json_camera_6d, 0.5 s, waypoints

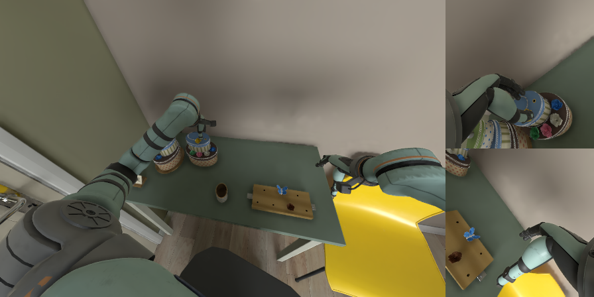R 313 88 449, 6 67 74, 2 -74 67, 81, tips 13 -11 103, 18 88 105, 3 89 106. L -85 -62 614, 5 67 74, -1 74 -67, 32, tips 12 -16 105, 20 -61 105, 5 -61 105. Base. Head 27 42. Camera 581, -5 -68 -74
{"right": {"position": [0.313, 0.088, 0.449], "rotation": [-0.998, 0.021, 0.059, 0.024, -0.744, 0.668], "gripper": 0.081, "thumb": [0.013, -0.011, 0.103], "index": [0.018, 0.088, 0.105], "middle": [0.003, 0.089, 0.106]}, "left": {"position": [-0.085, -0.062, 0.614], "rotation": [0.999, -0.032, -0.044, -0.006, 0.740, -0.673], "gripper": 0.032, "thumb": [0.012, -0.016, 0.105], "index": [0.020, -0.061, 0.105], "middle": [0.005, -0.061, 0.105]}, "base": [0.000, 0.000, 0.000], "head": [0.472, 0.727]}

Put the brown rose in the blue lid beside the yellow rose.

{"right": {"position": [0.313, 0.088, 0.450], "rotation": [-0.998, 0.020, 0.058, 0.024, -0.743, 0.669], "gripper": 0.081, "thumb": [0.013, -0.011, 0.103], "index": [0.018, 0.088, 0.105], "middle": [0.003, 0.089, 0.106]}, "left": {"position": [0.069, 0.050, 0.563], "rotation": [0.819, 0.396, -0.416, -0.572, 0.625, -0.531], "gripper": 0.032, "thumb": [0.012, -0.016, 0.105], "index": [0.020, -0.061, 0.105], "middle": [0.005, -0.061, 0.105]}, "base": [0.000, 0.000, 0.000], "head": [0.470, 0.727]}
